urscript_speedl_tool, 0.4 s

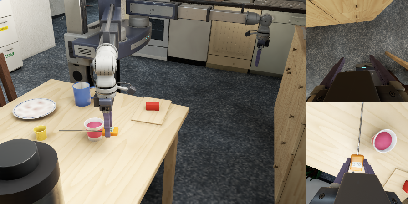R -139 559 810, 0 100 -1, -2 1 100, 39. L 617 558 1531, 0 100 0, -36 0 -93, 80. Camera 1401, 1 48 88, 100 -3 0

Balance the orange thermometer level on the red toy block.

speedl(in_tool([-0.110, 0.205, 0.001, 0.00, 0.00, 0.00]), a=5) # right
rq_move(147) # right
speedl(in_tool([0.000, 0.000, 0.000, 0.00, 0.00, 0.00]), a=5) # left
rq_move(0) # left
